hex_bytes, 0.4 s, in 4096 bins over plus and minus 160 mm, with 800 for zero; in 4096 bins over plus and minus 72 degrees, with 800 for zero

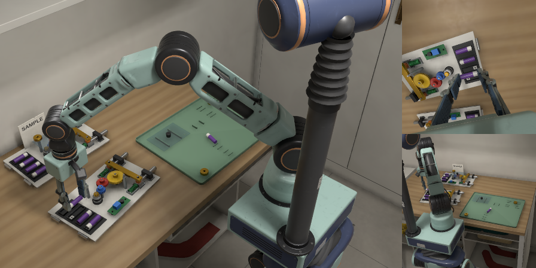R -358 986 898, -5 100 5, -58 1 -82, 49. Base. Camera 1068, 0 64 77, 100 0 0

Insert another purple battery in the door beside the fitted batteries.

8048449128017FA7E5B5A800800800
